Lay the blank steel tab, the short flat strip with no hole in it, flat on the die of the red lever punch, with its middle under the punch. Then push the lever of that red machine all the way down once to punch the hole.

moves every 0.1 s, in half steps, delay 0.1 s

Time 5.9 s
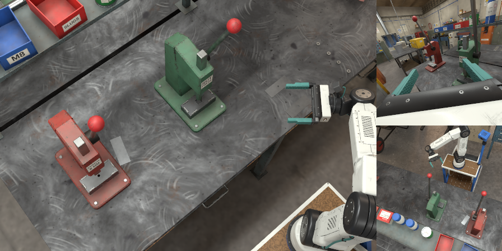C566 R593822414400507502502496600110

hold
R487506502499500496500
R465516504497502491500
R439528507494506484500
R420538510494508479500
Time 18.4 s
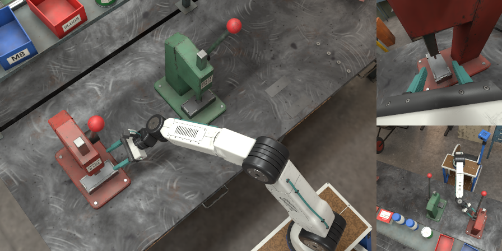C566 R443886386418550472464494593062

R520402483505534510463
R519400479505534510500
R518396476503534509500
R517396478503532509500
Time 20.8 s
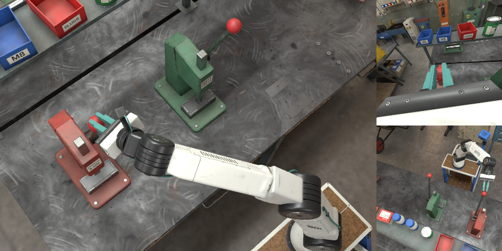C566 R449763373430543557563500578014

R474524526502502501500
R480522517
R489512507
hold
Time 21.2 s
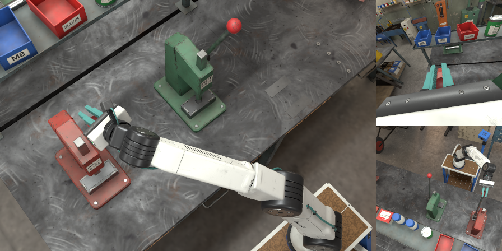C566 R442768379431543558564500577014

hold
R500500500
R502502499
R513508485
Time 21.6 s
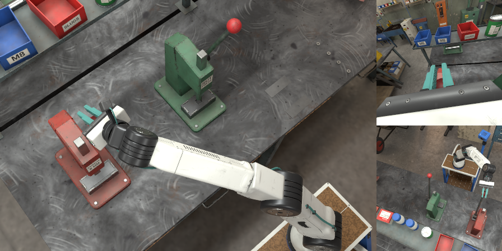C566 R442769380431542558564500577014

R528516471498500499500
R541528452
R554540439497500497500
R558552430497500495500
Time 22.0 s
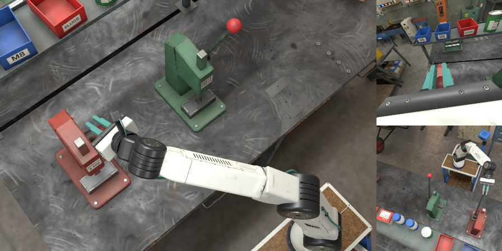C566 R451774370431543558564500577014

R560558430497500495500
R557562434497500495500
R554566437495500494500
R551572440
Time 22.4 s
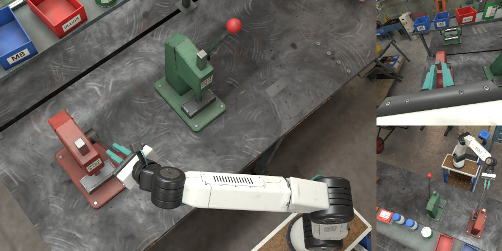C566 R463788355432547557564500577015

R548578443497500497500
R545584449495500494500
R538588455495500494500
R532590462495500496500
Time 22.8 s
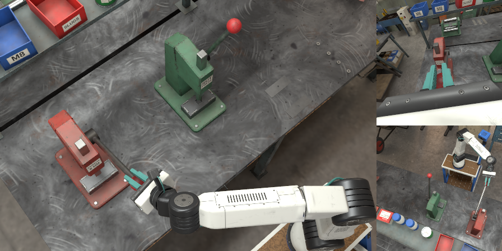C566 R473806344433549556564500577015

R526588468497500497500
R519578477497500495500
R513566483
R510556486
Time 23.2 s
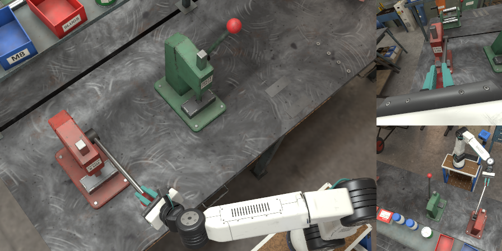C566 R478821338434552555564500577015

R507548490499500498500
R506544493
R506548493
R504546495
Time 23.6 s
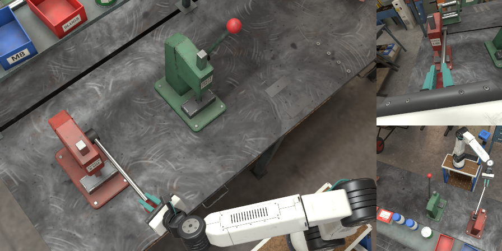C566 R480832336435553555564500577015

R504544495
R503544497
R501538498
R500524500
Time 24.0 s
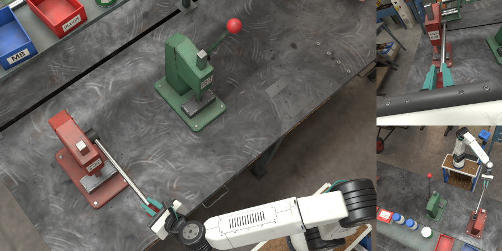C566 R481841335435553555564500577015

hold
hold
R499486502
R496458505
R491422510
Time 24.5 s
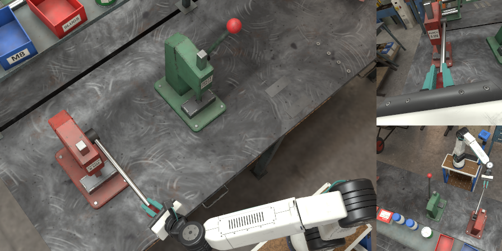C566 R480840335435553555564499577015

R487402515
R484394520501500502500
R480394525503500505500
R474396532
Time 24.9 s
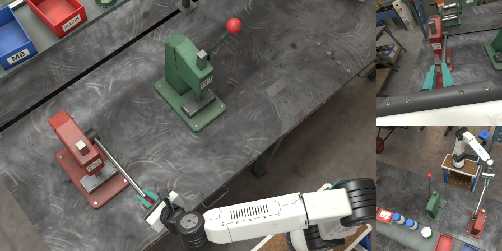C566 R478822338435552555564500577015

R468398538503500503500
R462402545505500506500
R458408550
R454414555503500505500
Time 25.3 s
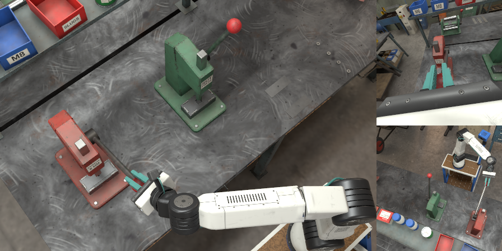C566 R469798348433549556564500577014

R449420560505498506500
R445426565
R443434566503500503500
R440442570505500506500
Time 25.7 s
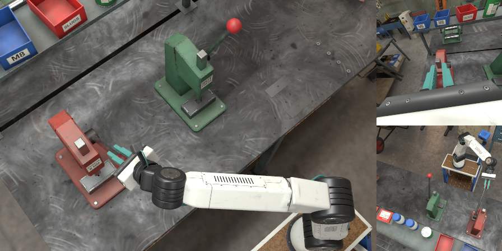C566 R458782361432547556564500577014

R442448570505500506500
R451462560
R461472547503500503500
R471480535
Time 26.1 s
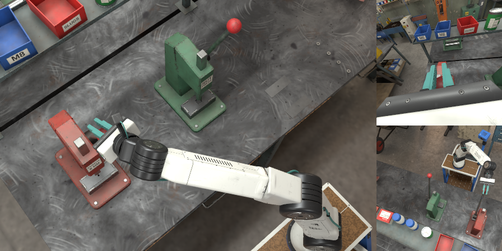C566 R446772375431544557564500577014

R480486525
R487486515
R496484507501500502540
R505478497501500502540
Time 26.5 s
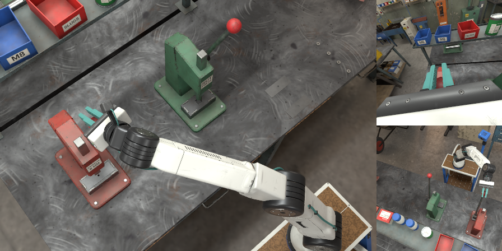C566 R442769379431543558564500577014

R514470489500500500540
R525466478500500500540
R541462468500500500540
R555454456500500500540
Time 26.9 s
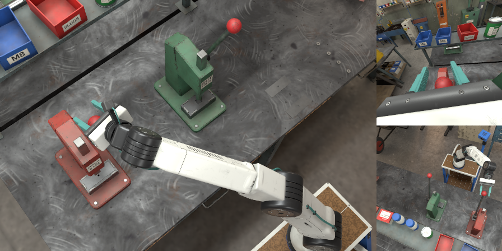C566 R447763376430542558564500577054

R559452451500500500540
R552458457500500500532
R536472471
R517486486
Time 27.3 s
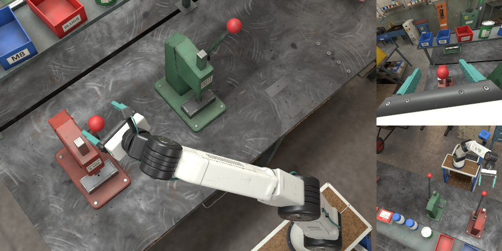C566 R458753366430542558564500577094

R506494495
hold
hold
hold
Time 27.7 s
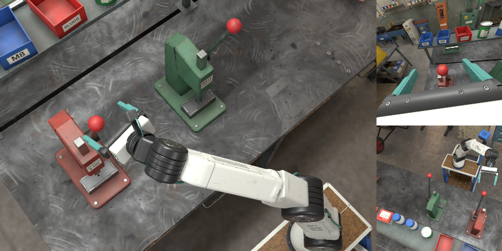C566 R459752365430542558564500577110

hold
hold
hold
hold
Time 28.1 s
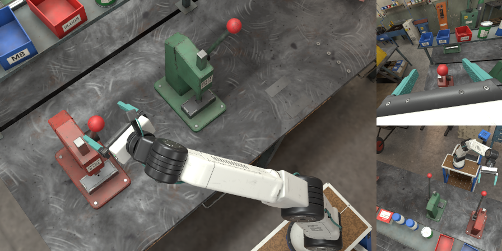C566 R459752365430542558564500577110

hold
hold
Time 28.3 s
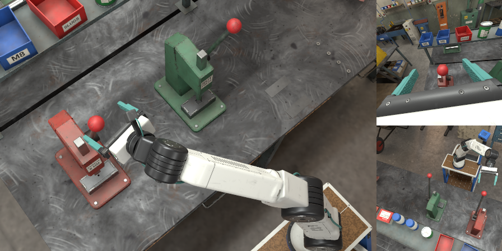C566 R459752365430542558564500577110

hold
hold
hold
hold
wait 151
done
